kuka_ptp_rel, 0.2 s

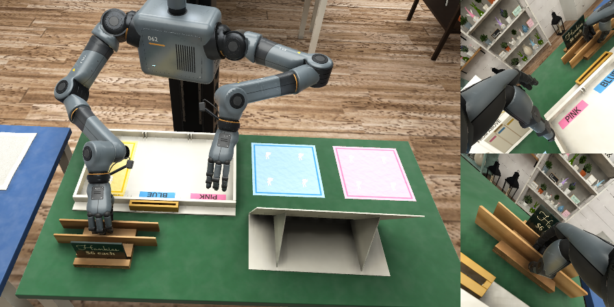R joints 49 32 -54 86 25 -56 47, 700 -33 841, 17 5 -98, 94 28 17, 24, tips 16 26 123, 25 67 125, 6 67 125, -14 67 121. L joints 25 87 -23 136 58 -71 59, 518 260 974, -1 1 -100, -100 0 1, 96, tips 17 13 122, 29 -106 123, 6 -107 125, -18 -107 121. Torso joints 591. Base. Camera 1202 413 1825, -66 -11 -74, -21 98 4

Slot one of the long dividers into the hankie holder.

R: PTP_REL {A1 0.03, A2 -0.02, A3 -0.01, A4 -0.05, A5 0.01, A6 0.01, A7 -0.01}
R: GRIP(21.9)
R: SET_thumb({thumb_x 0.0, thumb_y 2.6, thumb_z 0.0})
R: SET_index({index_x -0.1, index_y -3.6, index_z -0.3})
R: SET_middle({middle_x 0.0, middle_y -2.6, middle_z 0.0})
R: SET_ring({ring_x 0.2, ring_y -3.0, ring_z 0.0})
